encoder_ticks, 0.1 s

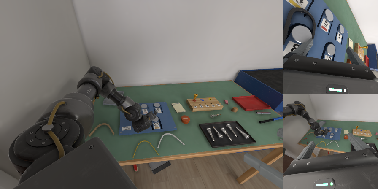R joints 114 46 -100 144 -19 -20 -72, 410 -25 1281, 33 88 -34, 95 -30 13, 110. L joints 79 58 -125 115 -16 -75 6, 531 441 918, 72 39 -58, 70 -43 58, 110. Torso joints 822. Camera 109 63 1532, 55 58 -60, 73 -68 0
3341,2567,909,3684,1829,1823,1224,110,2944,2705,624,3361,1864,1194,2114,110,822

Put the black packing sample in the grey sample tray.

3340,2567,909,3684,1829,1823,1224,110,2971,2709,598,3337,1886,1229,2098,110,822
